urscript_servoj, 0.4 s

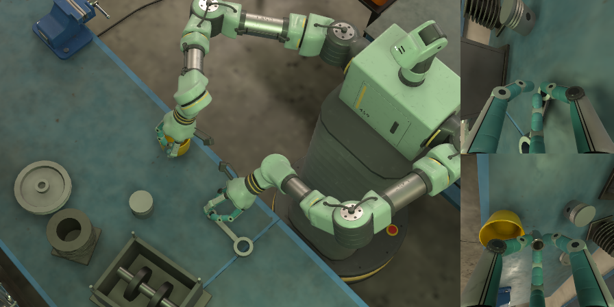R joints 97 57 -85 103 -137 111 -158, 546 -356 1128, 30 -10 -95, 93 -21 31, 19, tips 0 -17 146, 16 9 146, -14 8 146. L joints 96 -4 -116 96 -164 74 -37, 570 -162 1028, 71 -29 -64, -62 -68 -38, 14, tips 0 14 147, 13 -7 147, -13 -8 147. Torso joints 453. Camera 990 285 2873, -29 -27 -92, -73 69 3
servoj([1.6895, 1.0023, -1.4893, 1.7996, -2.3829, 1.9361, -2.7572]) # right
rq_move(222) # right
set_thumb([0.000, -0.017, 0.146]) # right
set_index([0.016, 0.009, 0.146]) # right
set_middle([-0.014, 0.008, 0.146]) # right
servoj([1.6723, -0.0773, -2.0165, 1.6695, -2.8688, 1.2942, -0.6543]) # left
rq_move(230) # left
set_thumb([0.000, 0.014, 0.147]) # left
set_index([0.013, -0.007, 0.147]) # left
set_middle([-0.013, -0.008, 0.147]) # left
set_torso([0.453])

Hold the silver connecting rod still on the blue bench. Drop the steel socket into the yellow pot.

servoj([1.6521, 1.1687, -1.4883, 1.9290, -2.4131, 1.9094, -2.7630]) # right
rq_move(249) # right
set_thumb([0.000, -0.006, 0.141]) # right
set_index([0.000, 0.000, 0.138]) # right
set_middle([0.001, 0.000, 0.138]) # right
servoj([1.6671, -0.0783, -2.0196, 1.6626, -2.8649, 1.2896, -0.6574]) # left
rq_move(220) # left
set_thumb([0.000, 0.022, 0.149]) # left
set_index([0.013, -0.008, 0.147]) # left
set_middle([-0.014, -0.008, 0.147]) # left
